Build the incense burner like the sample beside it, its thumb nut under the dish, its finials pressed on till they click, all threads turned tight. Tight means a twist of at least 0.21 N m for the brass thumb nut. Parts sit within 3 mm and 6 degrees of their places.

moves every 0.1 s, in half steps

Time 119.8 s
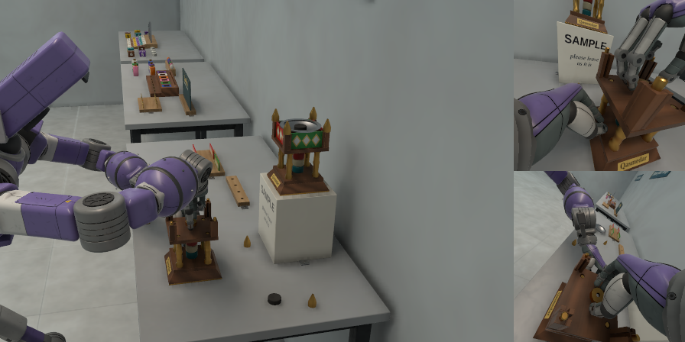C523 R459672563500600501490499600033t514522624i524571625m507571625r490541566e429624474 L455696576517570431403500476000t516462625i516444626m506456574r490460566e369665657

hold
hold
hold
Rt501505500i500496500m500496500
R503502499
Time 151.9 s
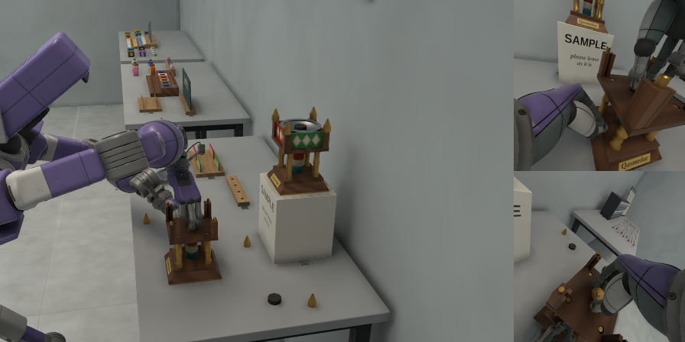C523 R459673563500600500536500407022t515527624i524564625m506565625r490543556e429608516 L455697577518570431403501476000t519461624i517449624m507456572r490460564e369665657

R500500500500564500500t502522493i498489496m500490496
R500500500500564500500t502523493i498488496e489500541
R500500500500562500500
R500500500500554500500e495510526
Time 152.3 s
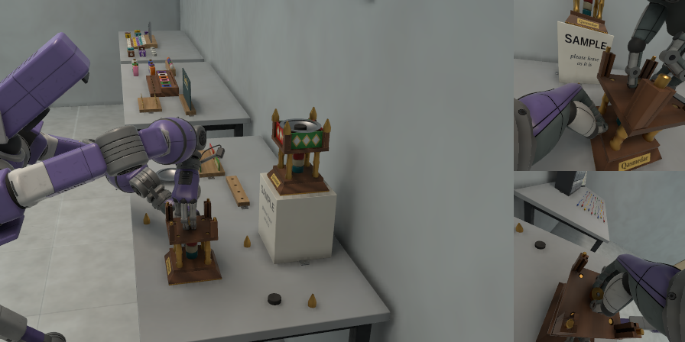C523 R459673563500600500488500401021t514528624i524563625m507565625r490543556e427609525 L455697577518570431403501476000t519461624i517449624m507456572r490460564e369666657

R500500500499542502500e493504521
R500500500499528502500
R500500500500516500500
R500500500500506500500
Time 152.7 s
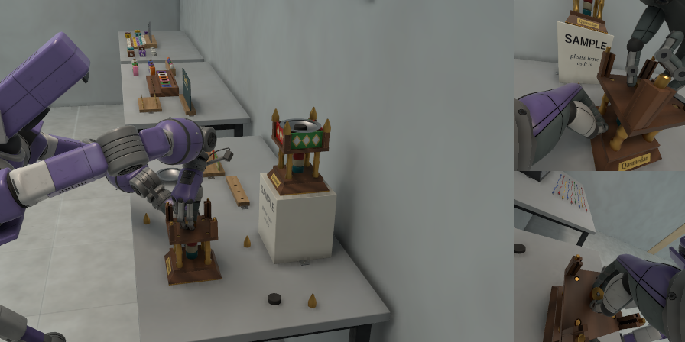C523 R459673563500600500469500405021t514528624i524563625m507565625r490543556e427610528 L455697577518570431403501476000t519461624i517449624m507456572r490460564e369665657

R500500500500502500500
hold
hold
Rt502516495i498492497m499492497
Rt501505499i499498499m500498499
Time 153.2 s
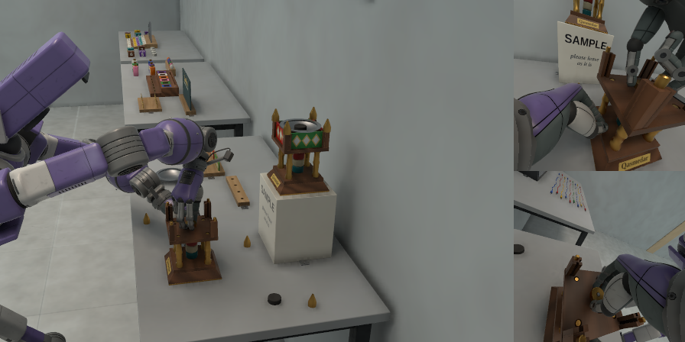C523 R459673563500600500469500405022t514527624i524564625m506565625r490543556e427610528 L455697577518570431403501476000t519461624i517449624m507456572r490460564e369665657

Rt500499500i500501500m500501500
R501500503500492500500t500499500i500501500m500501500
R501502503500454500500t500499500i500502500m500502500e495476487
R502502501500414500500t500498500i500502500m500502500
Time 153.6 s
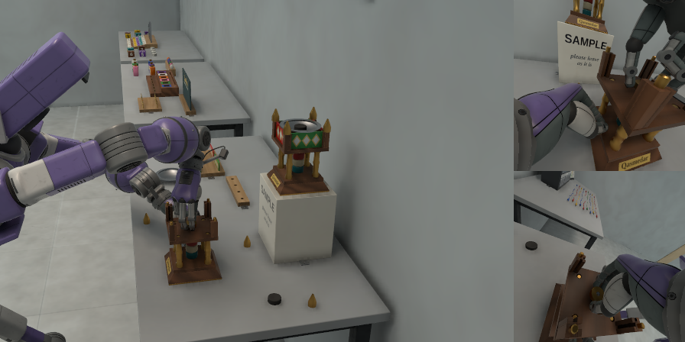C523 R459673563500600500492500400027t515525624i525567625m507568625r490543556e426608527 L455697577518570431403501476000t519461624i517449624m507456572r490460564e369665657

R503500499500400500500t500496500i500504500m500504500r500499502
R502500501502396501500t500497500m500503500r500499505e496454448
R502500501502396501500i499503500r500499506e505474432
R500500500500398500500r500499506
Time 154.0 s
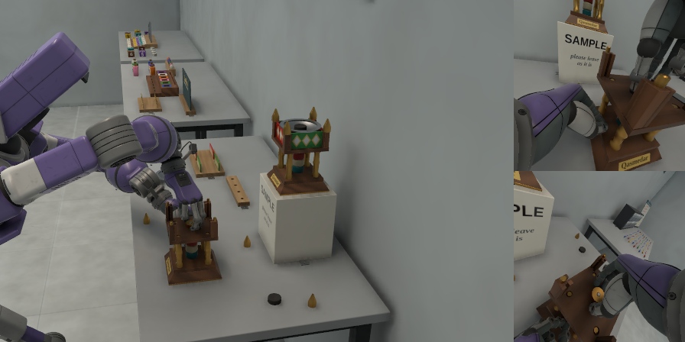C523 R459673563500600500565500424033t515522624i524571625m507571625r490541561e426600515 L455697577518570431403501476000t519460624i517449624m507456572r490460564e369665657

R500502500500396500500r500499505
R500500500500396500500
R500500500500398500500r500500502
R502502501500398500500t500501500r500500501e502528397
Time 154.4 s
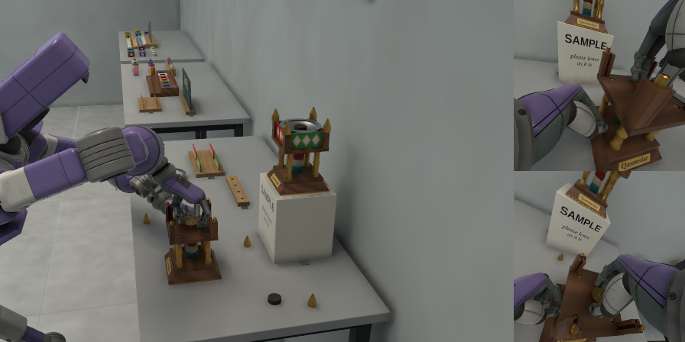C523 R459673563500600500600500494033t514522624i524571625m507571625r490540566e427600496 L455697577518570431403501476000t519460624i517449624m507456572r490460564e369666657

R503502499501398503500
R503502499501398503500e490532409
R503502499502404501500
R503502499502412501500
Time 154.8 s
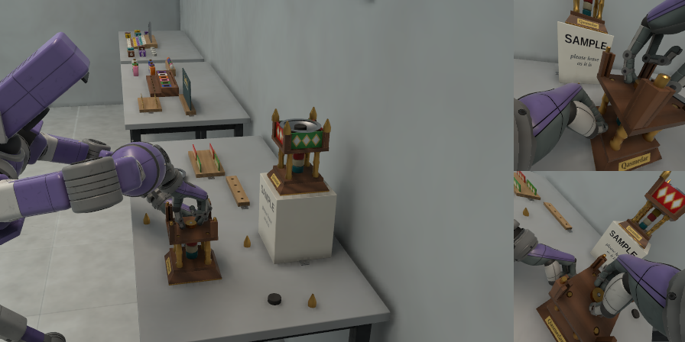C523 R458673563500600500577500563033t515523624i524571625m507571625r490540566e425606477 L455697577518570431403501476000t519460624i517449624m507456572r490460564e369665657

R503502499502416501500e495526465
R504502500500420500500
R504502500500424500500e511556489
R504502502499418502500e522592500
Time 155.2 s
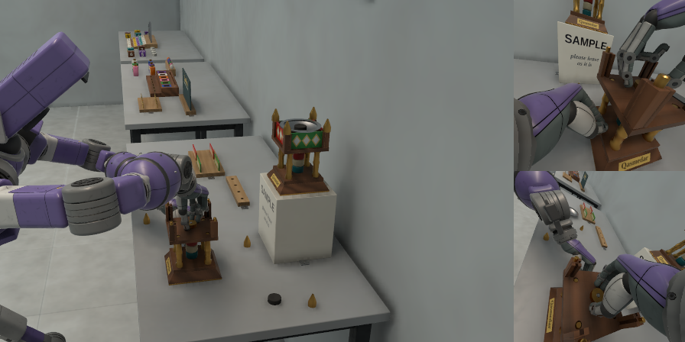C523 R459673563501600500534500594033t515523624i524571625m507571625r490540566e426615471 L455697577518570431403501476000t519460624i517449624m507456572r490460564e369665657

R503502499499412502500e525590523
R503502499502432501500
R502500501503470499500
hold
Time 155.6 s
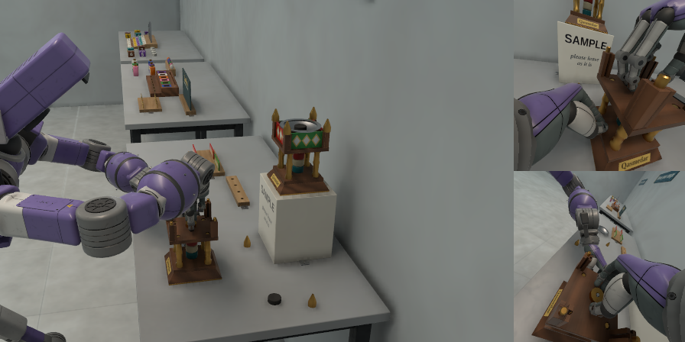C523 R459673563500600501489499599033t515523624i524571625m507571625r490540566e429627475 L455697577518570431403501476000t519461624i517449624m507456572r490460564e369666657

hold
Rt500501500i500499500m500499500
Rt500505500i500495500m500495500
R501502498
Rt500505500i500495500m500495500
R500502500499504502500t500499500i500495500m500495500
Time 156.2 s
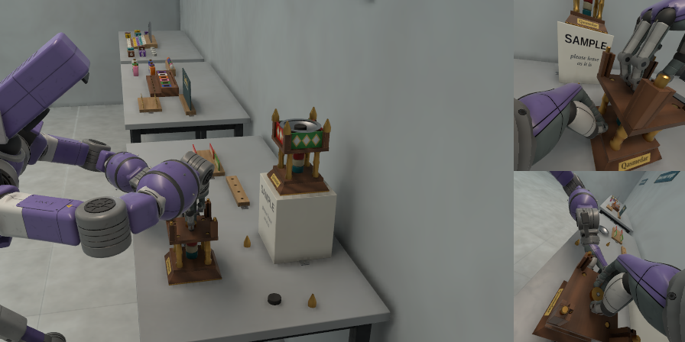C523 R459673563500600501489499599025t515527625i524567626m507567626r490540566e429627474 L455697577518570431403501476000t519461624i517449624m507456572r490460564e369666657

R502502501499526502500t501502500i500499500m500499500
R503502499498550499500t502511497i499497499m499496498r500500499
R501500498498564499500t503520494i499493497m499493496r500500497
R500500500500566500500t502517495
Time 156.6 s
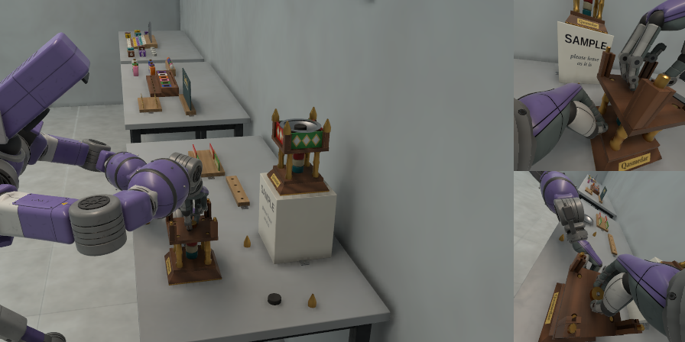C523 R459673563500600499521501598022t515528624i524566626m506565625r490540565e427624471 L455697577518570431403501476000t519461624i517449624m507456572r490460564e369666657

R502500501502564501500t502517495i499490497m500491497r500500497e490464492
R502498501502562501500t502519494i498489497m500491497r500500497
R501498503500564500500t503520494m500490497
R501500503500566500500i498489497m500490496r500500497
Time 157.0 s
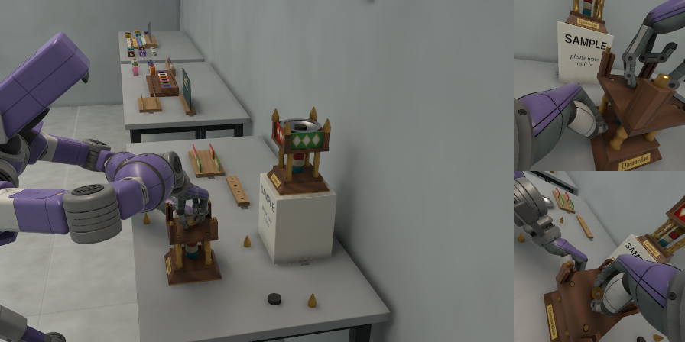C523 R459673563500600500563500578021t514529624i524566625m506565625r490540561e426617471 L455697577518570431403501476000t519461624i517449624m507456572r490460564e369665657

R502500501500566500500t503522493i498488497
R502500501500564500500r500501497
R502500501500566500500
R502500501500564500500e511480550
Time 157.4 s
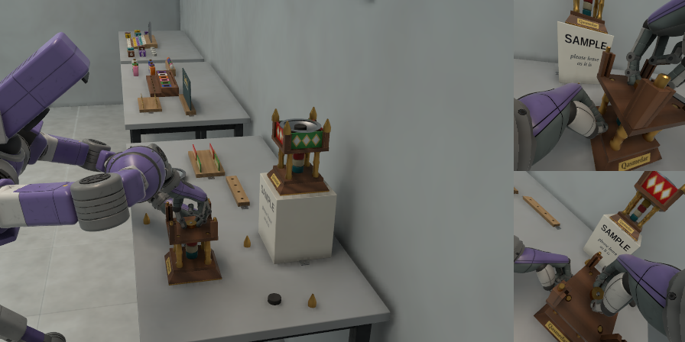C523 R459673563500600500592500538021t514529624i524565626m506565625r490541557e428615478 L455697577518570431403501476000t519461624i517449624m507456572r490460564e369666657

R502500501500564500500r500501499
R502500501500564500500
R502500501500564500500
R502500501499564502500t505522493r499501499e507490561
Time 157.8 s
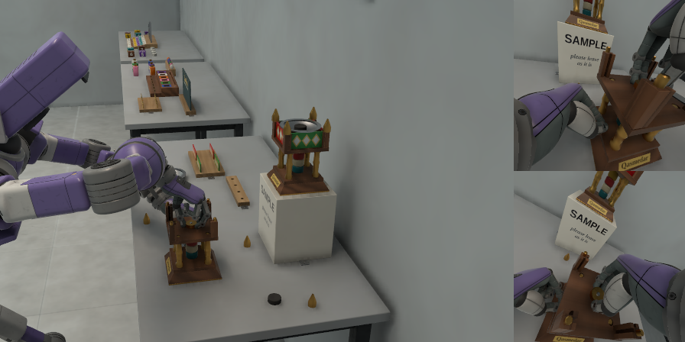C523 R459673563500600500600500491021t513529624i524565626m506565625r490542556e431613490 L455697577518570431403501476000t519461624i517449624m507456572r490460564e369665657

R502500501499564502500
R502500501498564499500
R500500500498564499500e499492558
R500500500500564500500e490472559
